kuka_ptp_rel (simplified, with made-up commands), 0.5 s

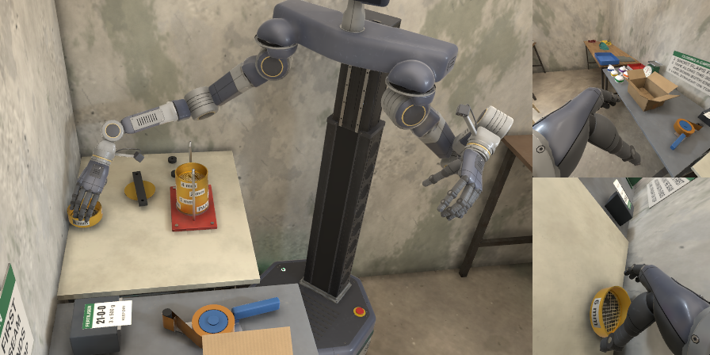R joints 64 52 -58 45 76 -51 -80, 573 -518 58, 21 -23 -95, 83 55 5, 96, tips 15 -22 117, 21 116 118, 4 117 119, -13 117 115, -28 114 95. L joints -42 -52 126 128 100 -83 32, 278 392 380, 50 -50 -71, -78 -62 -11, 96, tips 15 12 123, 21 -106 124, 4 -106 125, -13 -107 122, -28 -104 102. Torso joints 633. Base. Camera 1347 600 1132, -68 -43 -59, -58 81 7

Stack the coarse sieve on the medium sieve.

R: PTP_REL {A1 -2.34, A2 1.61, A3 2.41, A4 -6.05, A5 3.22, A6 0.17, A7 -8.78}
R: GRIP(95.7)
